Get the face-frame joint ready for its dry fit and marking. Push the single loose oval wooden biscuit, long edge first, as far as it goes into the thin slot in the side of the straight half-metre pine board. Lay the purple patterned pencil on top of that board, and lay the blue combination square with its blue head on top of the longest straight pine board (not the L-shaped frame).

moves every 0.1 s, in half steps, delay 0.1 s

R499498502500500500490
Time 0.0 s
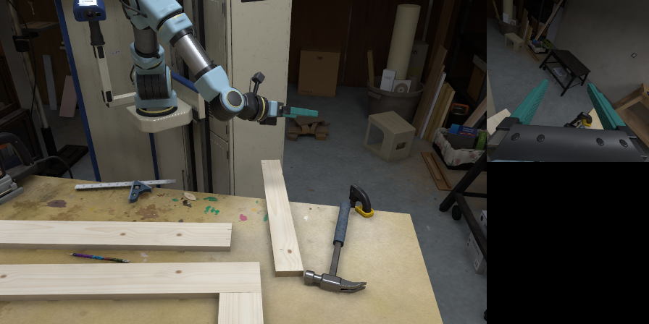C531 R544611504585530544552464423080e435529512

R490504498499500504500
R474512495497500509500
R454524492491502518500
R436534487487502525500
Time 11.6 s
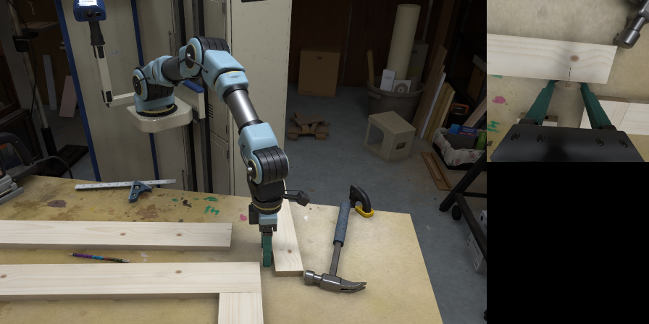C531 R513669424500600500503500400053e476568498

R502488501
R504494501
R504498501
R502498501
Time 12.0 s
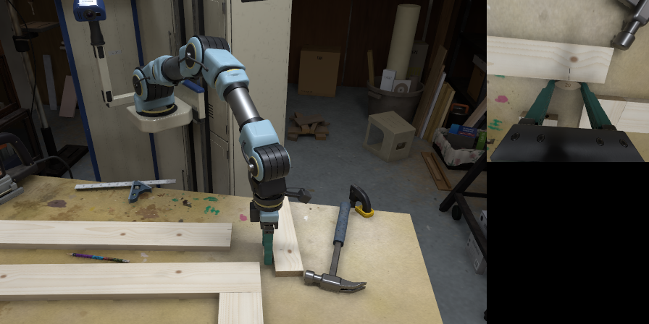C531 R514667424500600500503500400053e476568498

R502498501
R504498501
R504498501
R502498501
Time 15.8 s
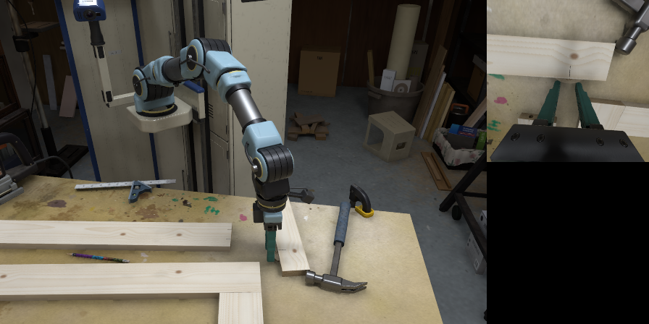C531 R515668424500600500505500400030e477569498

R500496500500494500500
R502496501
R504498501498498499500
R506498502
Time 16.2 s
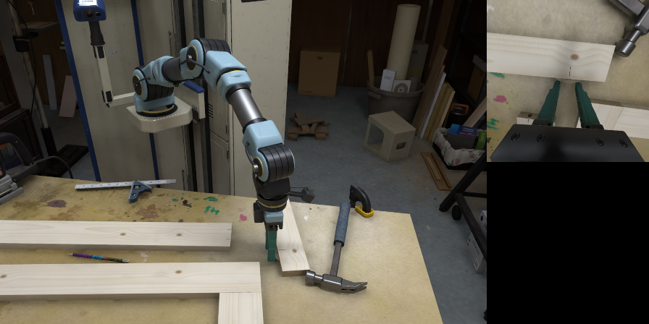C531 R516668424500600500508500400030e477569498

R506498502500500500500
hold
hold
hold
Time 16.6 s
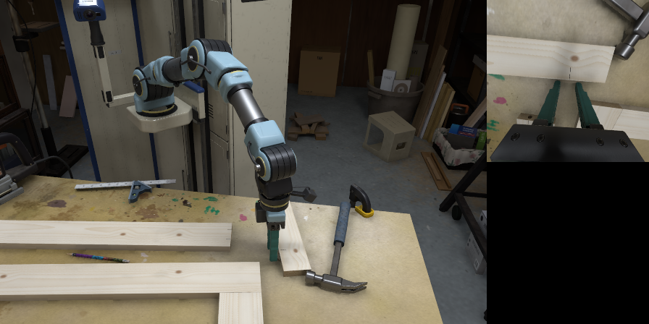C531 R517668424500600500508500400030e478570498

hold
hold
R502498501
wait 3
R496480501
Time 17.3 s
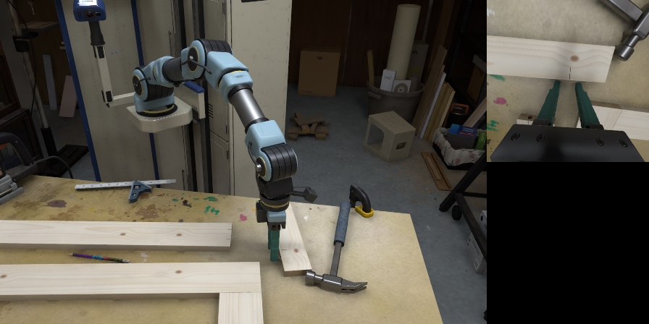C531 R517668424500600500508500400030e478570498

R491460501
R480438501499500497500
R466430500500502494496
R436446500500506487500
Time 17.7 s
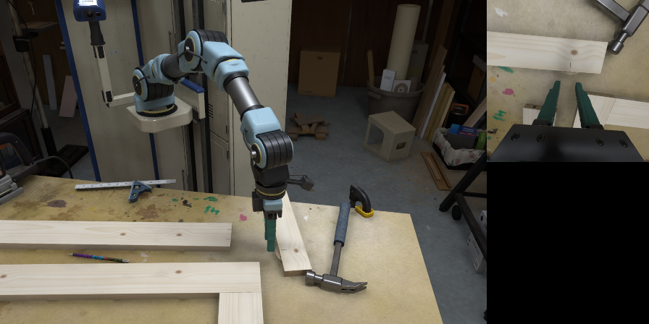C531 R515660424501600500508500400030e476564499

R406476500501506481500
R394492499500506477500
R394498499500508477500
R394498499499508478500
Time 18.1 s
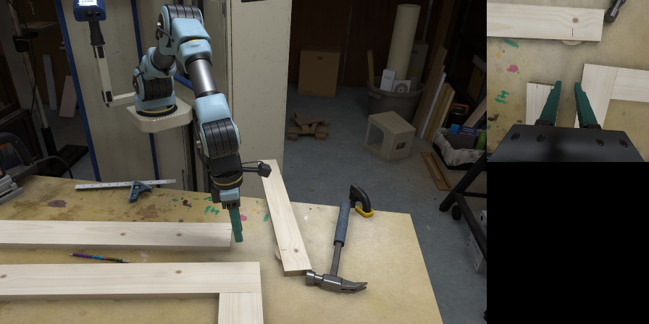C531 R494653424516599499503498400026e460550500

R394498499499506478500
R394498499499506478500
R394500499500508477500
R394498499500508477500
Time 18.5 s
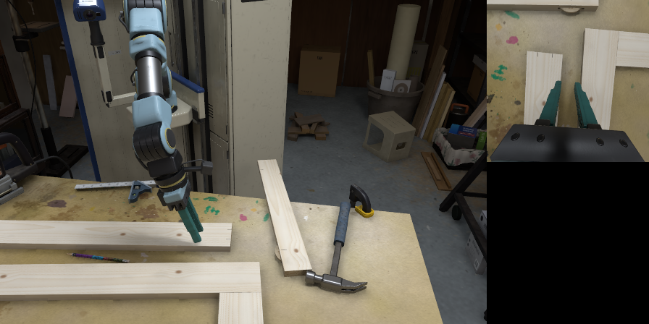C531 R471653424533595497497497400026e440542499

R392498499499508478500
R394498499497506478500
R394498499500506477500
R392498499500508477500
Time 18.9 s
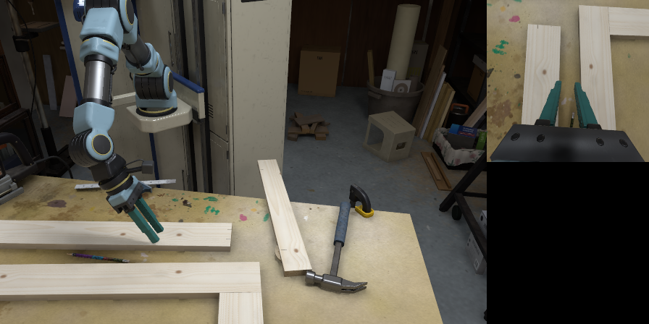C531 R447653424548587493491497400026e418541498

R394498499500508477500
R394498499499506478500
R398500499499506478500
R409514499499506480500
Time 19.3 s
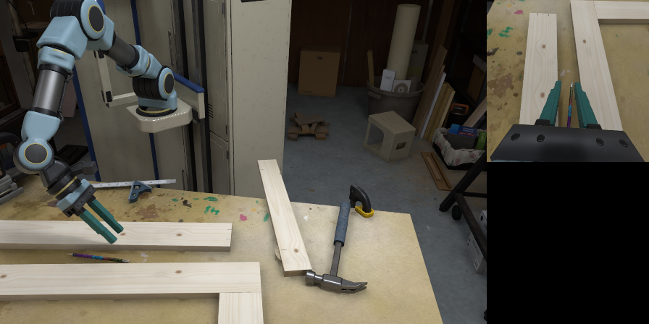C531 R424653423562578490485499401026e399545498

R428530499499506485500
R461536501499504491500
R487534502
R500520500
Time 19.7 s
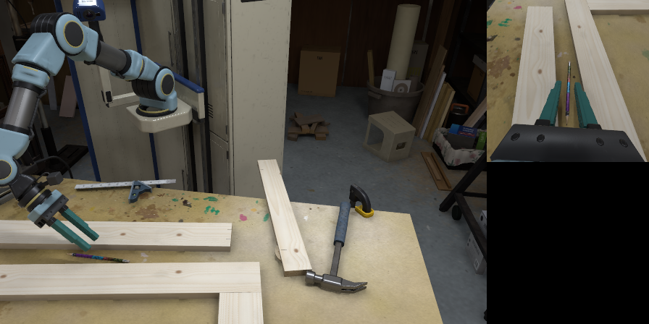C531 R411659423569571487482500402026e385553496

R500506500
hold
hold
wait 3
R504498501
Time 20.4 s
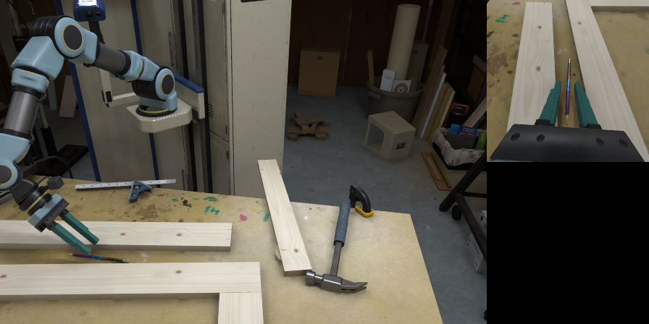C531 R410661423569571487482500402026e385555495

hold
hold
hold
R502500501500500500495
R504502499
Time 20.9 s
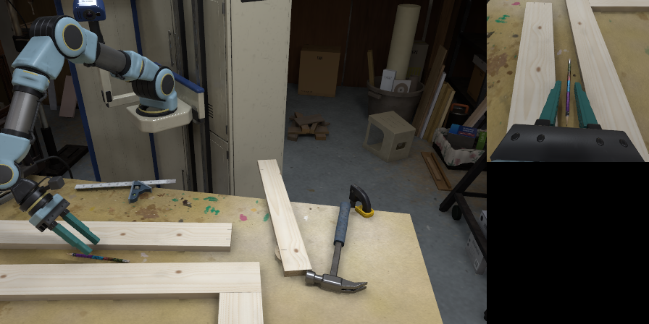C531 R411661423569571487482500402026e385555495

R508504496
R508504496
R506504496
R506504496
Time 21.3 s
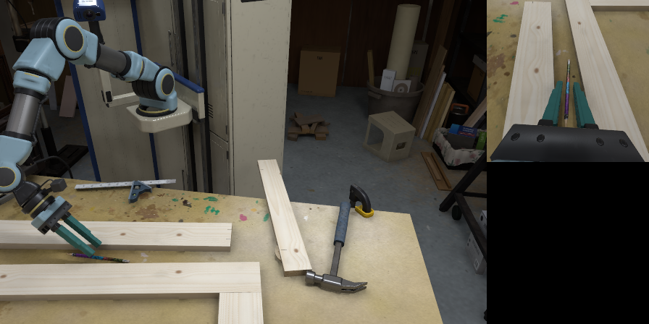C531 R412662422569571487482500402021e385556495

R505506498
R503508499
R500508500
R499508502
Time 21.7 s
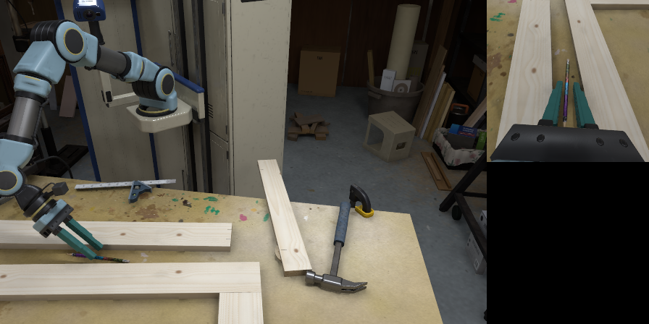C531 R413664421569571487482500402021e385557494

R499508502
R500508500
R500508500
R501510503
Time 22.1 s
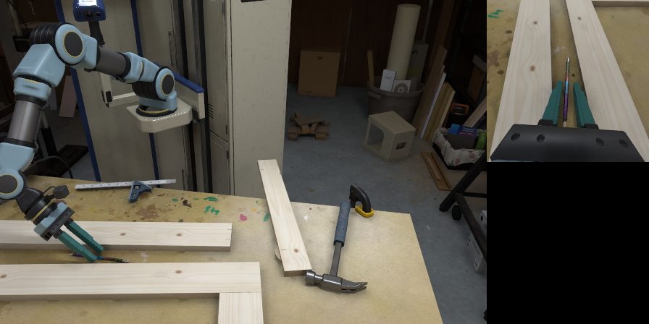C531 R413666421569571487482500402021e385559493

R501510503
R499508502
R500498500
hold
hold
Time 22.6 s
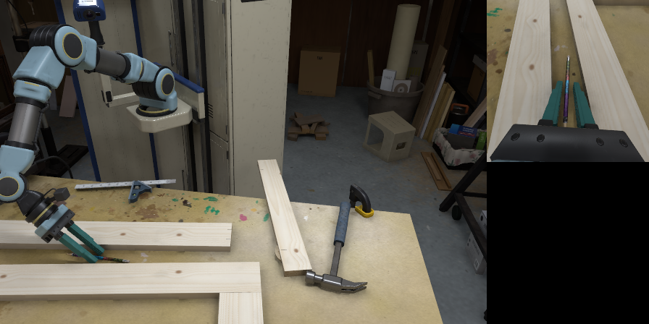C531 R413668421569571487482500402021e385560492

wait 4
R499496502500498500479
hold
hold
hold
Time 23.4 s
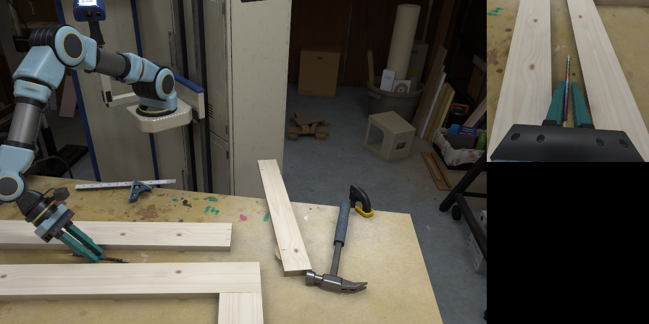C531 R413667421569571488483500402014e385560492

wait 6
R499498502
hold
hold
hold
Re486504503
Re468506512
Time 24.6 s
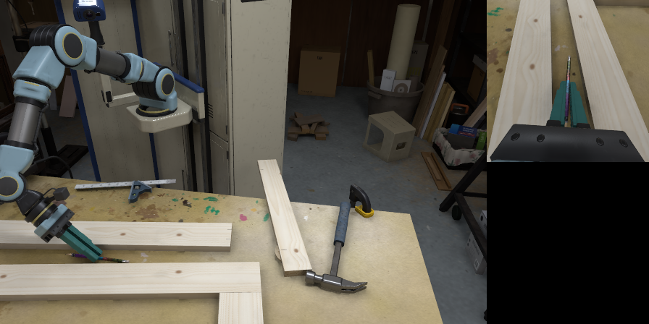C531 R413667421569571488483500402007e385560492

R499500502e456510516
Re453514517
Re453516517
Re455518518
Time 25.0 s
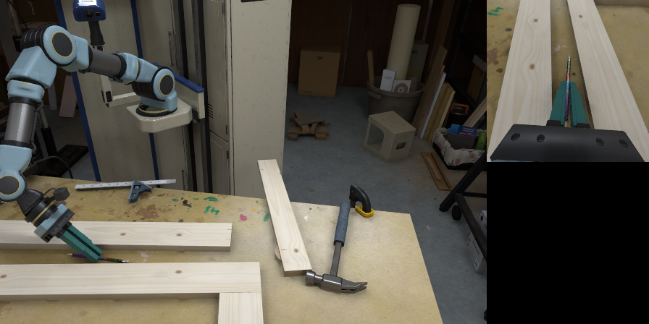C531 R413667421569572488483500402007e376561496

Re455520518
R500494500e462516518
R500478500e480500514
R504456501501502498500e499476515
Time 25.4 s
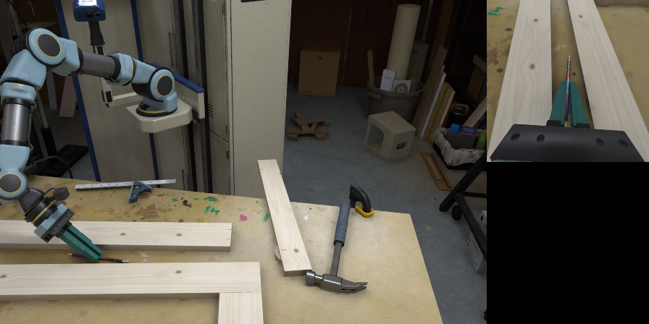C531 R413667421569572488483500402007e367565500

R515434506500506500500
R535428509500510500500
R567446514500520500500
R594472517501528498500
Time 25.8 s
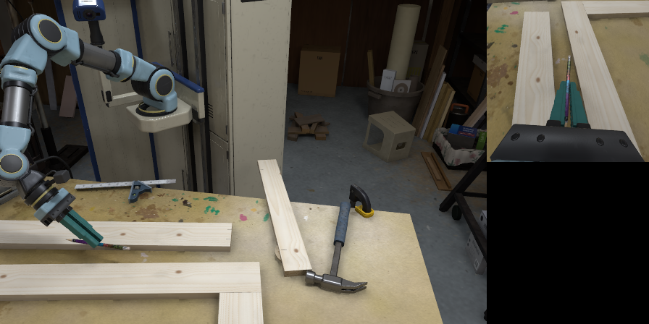C531 R416655422568571485478500402007e369556504

R603488521498532499500
R602496523500534500500
R602498523500534500500
R605500521500534500500
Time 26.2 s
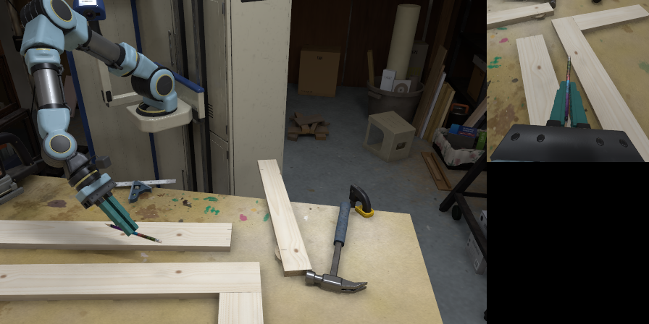C531 R435651425564571471459500409007e376545509

R602500523500534500500
R602500525500532500500e494530476
R602498525500532500500e503540463
R602498523498534499500e522544451
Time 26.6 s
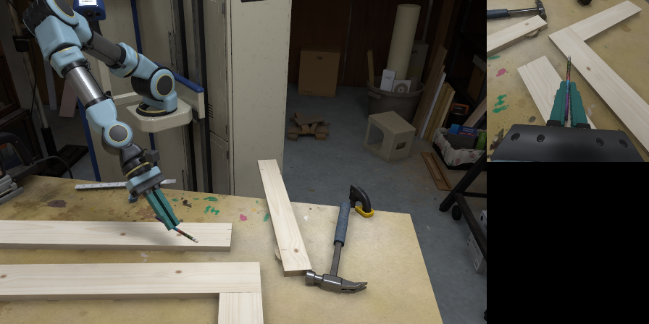C531 R459652430554571456437501423007e378547506

R601498522497534501500e549540443
R601498522499534502500
R602500523500534500500
R602500525500534500500
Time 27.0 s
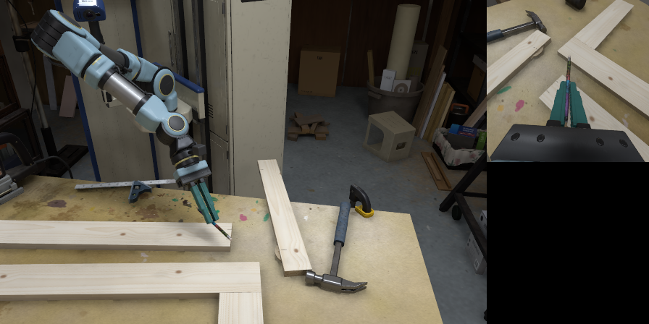C531 R484652436540571442417500444007e388555494

R600498524499534502500
R600498524499534502500
R600500524497534501500
R595502524498532499500
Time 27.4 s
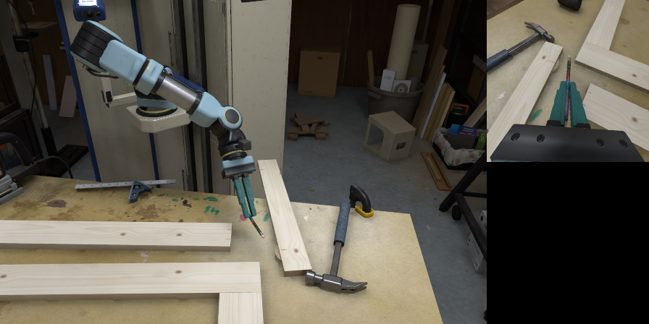C531 R507652441524572434406500467007e415559485

R587514525500528500500
R570524519500522500500
R539532510498514499500
R513532505
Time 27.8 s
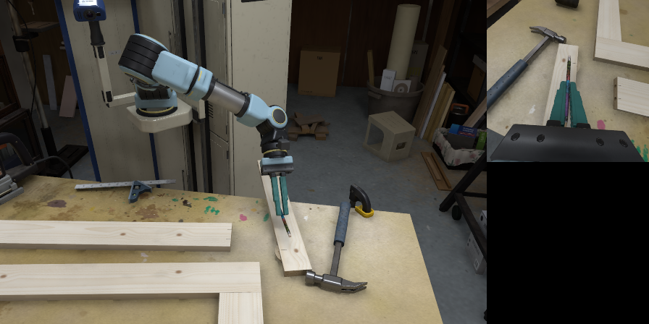C531 R526655445509571431401500488007e442566483

R499518502500500500500
hold
R500498500
hold
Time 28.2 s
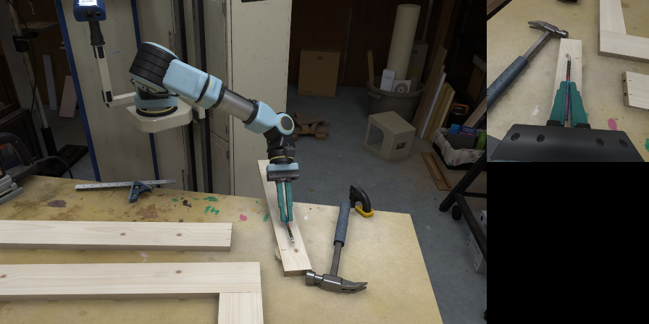C531 R528660446507571430400500490007e445570482

hold
R499502502
R499506502
R500508500
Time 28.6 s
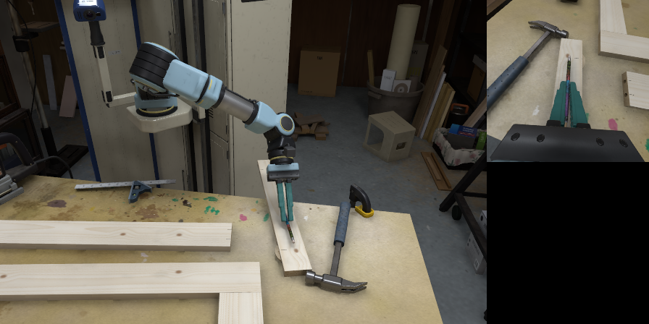C531 R528660446507571430400500490007e445570482

R500508500
R500508500
R497508501
R497508501e499510496
